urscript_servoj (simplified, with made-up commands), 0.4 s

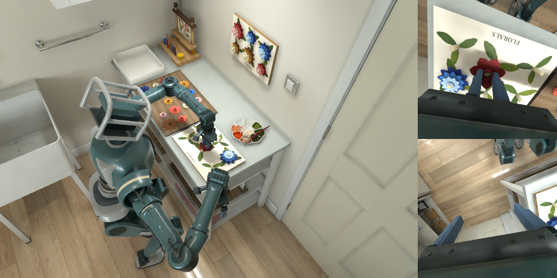R joints 114 80 -92 124 -74 105 -135, 331 -337 183, 0 1 -100, -1 100 1, 110. L joints 93 18 -88 95 94 -94 92, 434 22 102, -1 1 -100, -26 97 1, 21. Torso joints 302. Base. Camera 56 -840 1335, 26 57 -78, 92 -39 2
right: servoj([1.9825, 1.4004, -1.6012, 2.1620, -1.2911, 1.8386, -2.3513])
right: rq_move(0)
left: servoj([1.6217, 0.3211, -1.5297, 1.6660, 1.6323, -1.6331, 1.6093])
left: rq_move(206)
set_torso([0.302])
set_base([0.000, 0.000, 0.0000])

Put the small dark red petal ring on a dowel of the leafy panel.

right: servoj([1.9724, 1.4061, -1.6085, 2.1685, -1.3021, 1.8250, -2.3541])
left: servoj([1.6135, 0.1956, -1.5364, 1.5733, 1.6250, -1.6150, 1.6501])
left: rq_move(218)
set_torso([0.307])
set_base([0.000, 0.000, -0.0001])
